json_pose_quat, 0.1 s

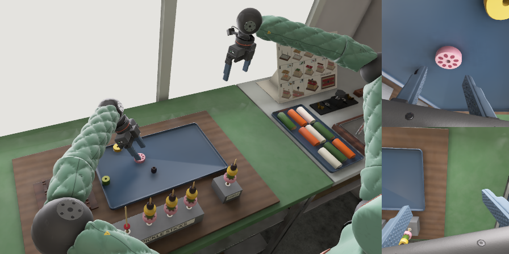R 762 -336 1198, 0 0 -100, 0 -100 0, 110. L 840 65 939, -40 -31 -86, 62 -78 0, 57. Base. Camera 208 533 1809, 48 -56 -67, -68 -72 12
{"right": {"position": [0.762, -0.336, 1.198], "rotation": [0.000, -1.000, 0.000, 0.001], "gripper": 0.110}, "left": {"position": [0.840, 0.065, 0.939], "rotation": [0.085, 0.911, 0.319, -0.247], "gripper": 0.057}, "base": [0.000, 0.000, 0.000]}

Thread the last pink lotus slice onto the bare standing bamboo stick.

{"right": {"position": [0.762, -0.337, 1.197]}, "left": {"position": [0.840, 0.064, 0.938], "rotation": [0.086, 0.911, 0.319, -0.246]}}
